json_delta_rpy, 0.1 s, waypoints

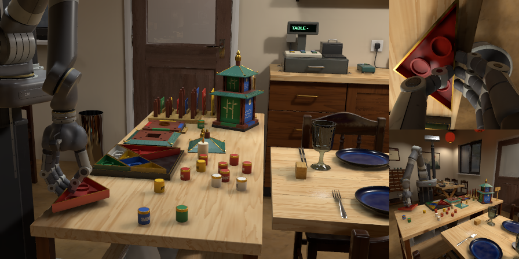R 473 -153 45, 0 0 -100, -87 -50 0, 0, tips 0 -11 175, 30 9 178, 0 9 177, -30 9 178. Base. Camera 1417 -949 515, -54 80 -25, 83 56 2

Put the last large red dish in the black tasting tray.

{"arm": {"position": {"x": 4.1, "y": 33.7, "z": 46.6}, "rotation": {"roll": 0.2, "pitch": 0.0, "yaw": 17.1}, "thumb": {"thumb_x": 0.0, "thumb_y": 27.0, "thumb_z": -15.1}, "index": {"index_x": 0.0, "index_y": -15.5, "index_z": -6.7}, "middle": {"middle_x": 0.0, "middle_y": -12.5, "middle_z": -6.1}, "ring": {"ring_x": 0.0, "ring_y": -15.4, "ring_z": -6.7}}, "base": {"forward": 0.5, "left": 0.0, "turn_left": 0.0}}
